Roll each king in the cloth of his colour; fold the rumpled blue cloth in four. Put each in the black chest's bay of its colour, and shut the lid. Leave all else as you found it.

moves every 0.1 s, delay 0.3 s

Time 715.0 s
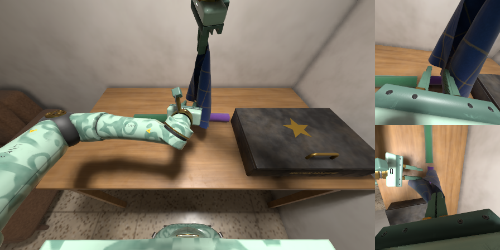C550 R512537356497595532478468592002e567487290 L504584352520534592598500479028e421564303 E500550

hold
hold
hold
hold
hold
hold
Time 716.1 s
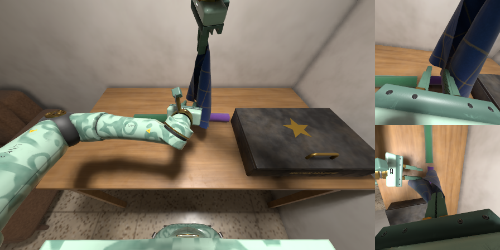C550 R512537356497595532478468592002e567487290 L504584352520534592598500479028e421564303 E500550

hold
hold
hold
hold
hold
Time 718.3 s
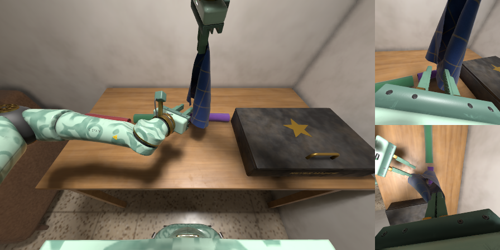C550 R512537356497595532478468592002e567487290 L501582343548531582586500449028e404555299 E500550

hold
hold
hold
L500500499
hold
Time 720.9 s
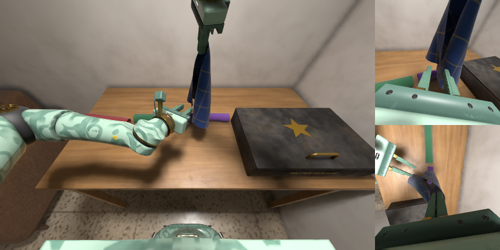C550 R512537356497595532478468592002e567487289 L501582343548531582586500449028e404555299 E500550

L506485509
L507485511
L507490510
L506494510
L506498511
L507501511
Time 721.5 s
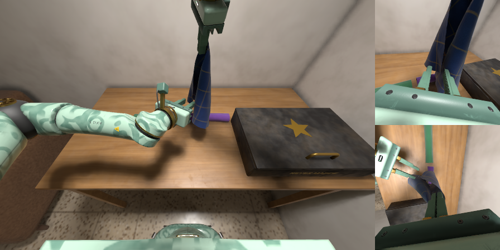C550 R512537356497595532478468592002e567487289 L503578347548531582586500450028e405552300 E500550

L507502510
L505503508
L503504505
L501506501
L500509499
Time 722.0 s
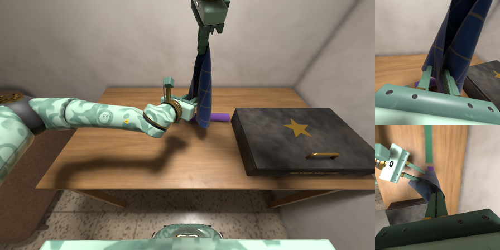C550 R512537356497595532478468592002e567487289 L507578353548530582586500450028e409550302 E500550

L499513497
L499515496
L499511497
hold
hold
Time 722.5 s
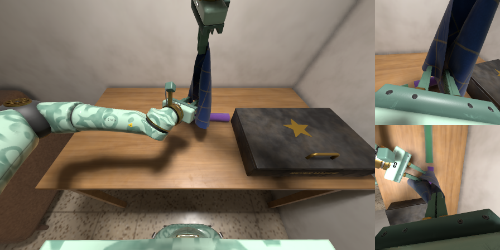C550 R512537356497595532478468592002e567487289 L507583353548531582586500449028e410553302 E500550

hold
hold
hold
hold
hold
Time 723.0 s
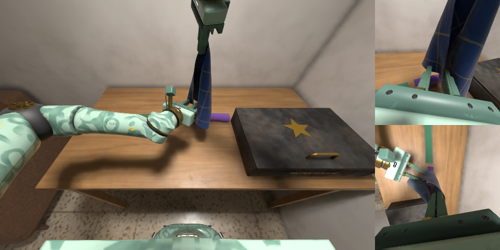C550 R512537356497595532478468592002e567487289 L507585353548531582586500449028e410555302 E500550

hold
hold
hold
hold
hold
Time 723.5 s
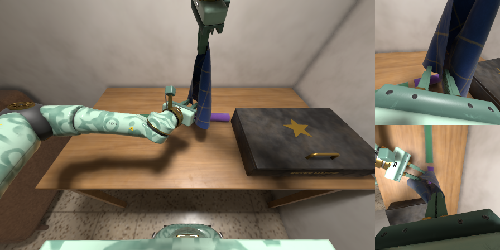C550 R512537356497595532478468592002e567487289 L507585353548531582586500449028e410555302 E500550

hold
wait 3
L500499499500500500492
hold
L500499499500500500492
hold
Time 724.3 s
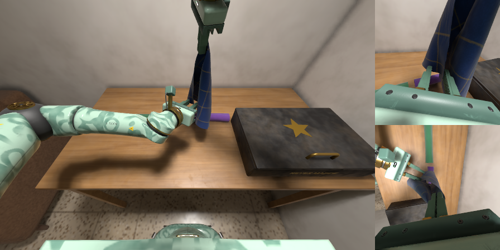C550 R512537356497595532478468592002e567487289 L507585353548531582586500449028e410555302 E500550

L500500500500500500495
hold
L500500499500500500497
hold
hold
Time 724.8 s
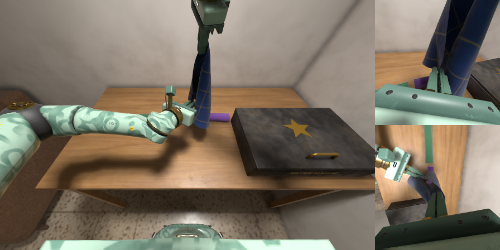C550 R512537356497595532478468592002e567487289 L507585353548531582586500449004e410555302 E500550

hold
hold
hold
hold
hold
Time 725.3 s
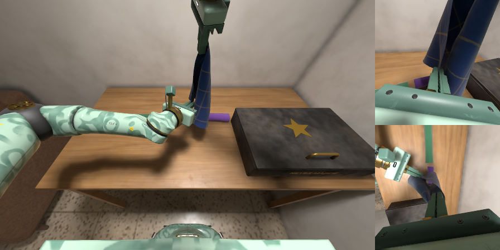C550 R512537356497595532478468592002e567487289 L507585353548531582586500449002e410555302 E500550

hold
hold
hold
R501502498500494499500 L495498498499501502500
R503504497500487497500 L490497496498502503500
R504505496501484497500e511502501 L489497495497502503500
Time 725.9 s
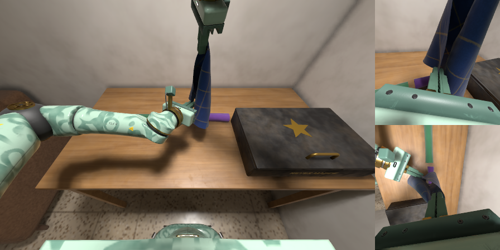C550 R512537356497595532478468592002e567487289 L507585353548531582586500449002e410555302 E500550

R504506496500484497500 L489497496497502503500
R504506496500484496500 L489496495497502503500
R504506496500484496500 L489496496497502503500
R503505496500483496500 L490497496497502503500
R503505495500483496500 L490496496496502503500
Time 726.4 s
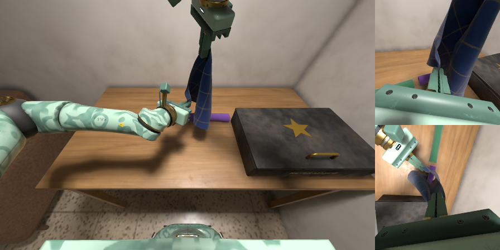C550 R513539355494595532455469584002e571488290 L502583351549536579585502447002e405551301 E500550

R503505495500483497500 L490496496497502503500
R504505496500484497500 L491496495497502503500
R503505496500484496500 L491496496497502503500
R503505496500484496500 L491496497496502503500
R503504495500484497500 L491496496496502503500e494483496
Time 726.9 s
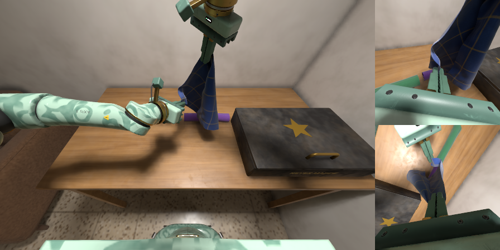C550 R515542353491595530430472566002e577492292 L496582349550543575582503443002e400544298 E500550

R503505495500484497500 L492496496497502504500
R503505496501483496500 L493496497497502504500
R503505496501484496500 L493496497496503504500
R502504495500484496500 L492495497496503504500
R503504495500484497500 L492495496496502504500
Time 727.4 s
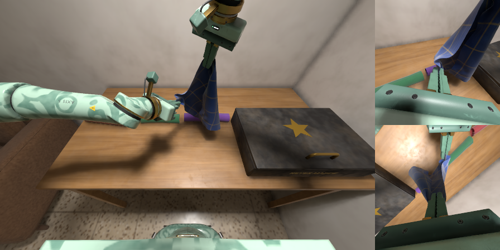C550 R517546351488595527411478539002e582497294 L492580347550551570580504440002e395535296 E500550

R503504495500484497500 L493495496496502504500
R502504496500483496500 L494495496496503504500
R502504496500483496500 L493495497496503504500
R502505495500484496500 L493494497496502503500
R503505495500484497500 L494494497496502503500
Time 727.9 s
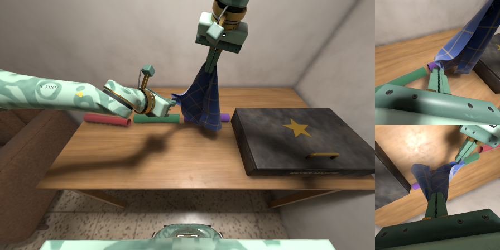C550 R518548349487596524402483514002e585500295 L488577345549559564577505436002e393529294 E500550

R502504495500484497500 L495495496496503504500
R502505495500482496500 L494494496496503505500
R502505494499481496500 L494493496495503505500
R502505494499481497500 L494493496495503505500
R502505494499481497500 L495493496495503505500
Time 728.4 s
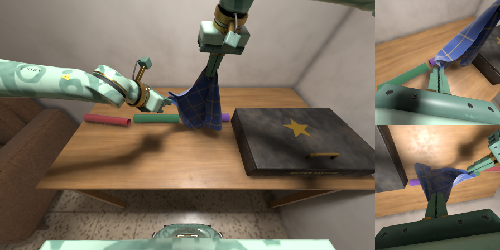C550 R519550347486597521402490483002e587504296 L485575344548566557573505432002e392522291 E500550

R502506494499481496500 L494493496495503505500
R502506494499481496500 L494492495495503505500e502484495
R501506494499481496500 L494492496495503505500e503486496
R502505495499482496500 L496493496495503505500e503488497
R502505495499481497500 L496493496495504505500e503491498
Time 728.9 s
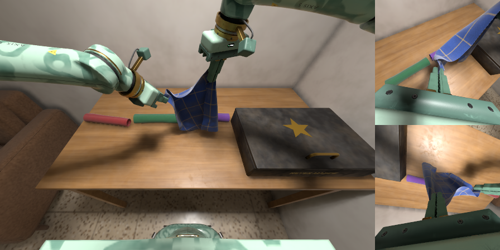C550 R520554343487598513415496447002e589509298 L481571342545576548569505427002e393512288 E500550

R502505495498481497500 L496492496495504505500e503491498
R502505494499481496500 L496493496495503504500e504492499
R501505494499481496500 L496494497495503505500
R501504495499481497500 L497494496495503505500
R501505495499481497500 L497493496495503505500
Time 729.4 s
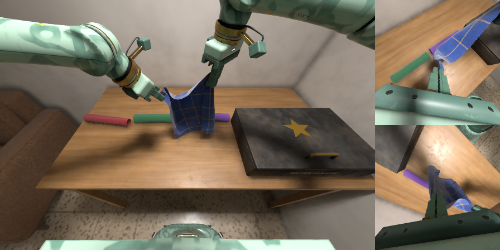C550 R521557341489599508435499424002e588512299 L479567340541583539564505423002e394508287 E500550

R501505495499481496500 L497493496495504505500
R500504494499481496500 L497494496495504505500
R500504494499482496500 L497494496495503505500
R500504494499481496500 L498494496495503505500
R500504495499481497500 L498494496494503505500
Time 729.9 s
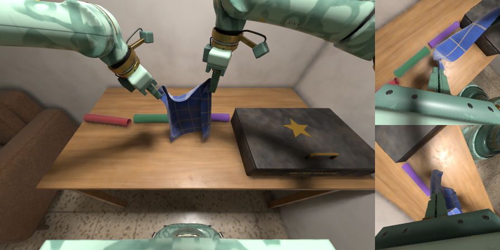C550 R522560339494600503466501406002e587515301 L478565339535589529559503419002e396505287 E500550

R499503495499482497500 L498494496495503504500
R500502497499489498500 L499496498497502502500
hold
hold
R500499499
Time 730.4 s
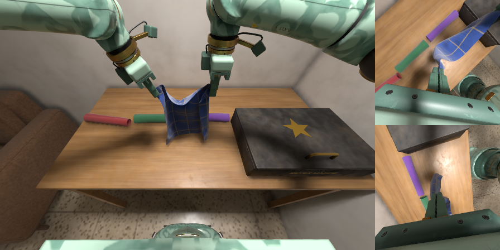C550 R521562336500600500498500400002e585518302 L476562337529594519554500416002e400502288 E500550

R500499499
hold
hold
hold
hold
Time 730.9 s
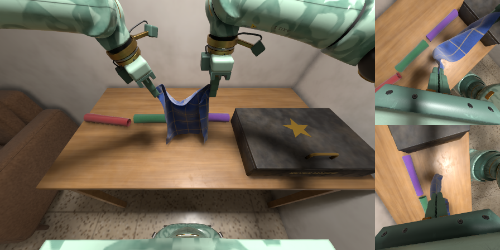C550 R522562336500600500499500400002e585518303 L476562337529594518554500416002e400502289 E500550

hold
hold
hold
hold
hold
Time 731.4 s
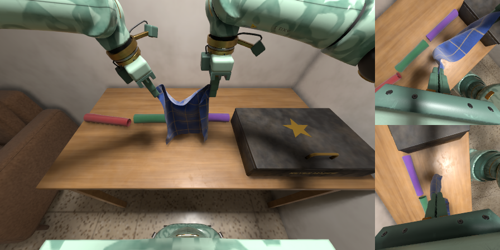C550 R522562336500600500499500400002e585518303 L476562337529594518554500416002e400502289 E500550

hold
hold
hold
hold
hold
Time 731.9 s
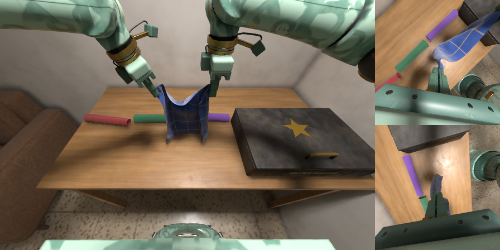C550 R522562336500600500499500400002e585518303 L476562337529594518554500416002e400502289 E500550

hold
hold
R502498500 L496498499
R504496500 L493496499
R505495500 L491496499
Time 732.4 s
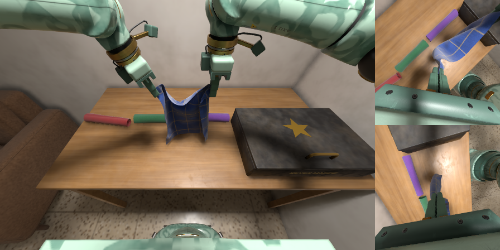C550 R522562336500600500499500400002e585518303 L476562337529594518554500416002e400502289 E500550

R505495499 L491496499
R504496500 L490496499e492506497
R504496500 L491496500e492508498
R505496500 L490496500
R505495500 L491496499
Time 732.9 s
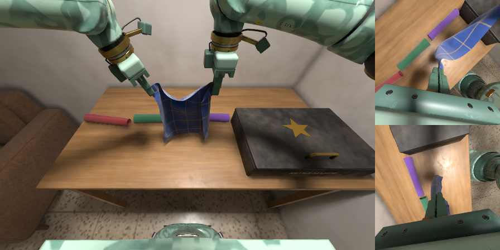C550 R524560337500600500499500400002e586517302 L472560337529594519554500416002e397503287 E500550

R505495500 L491495499
R504495500 L491496499
R503497500
hold
L500499500
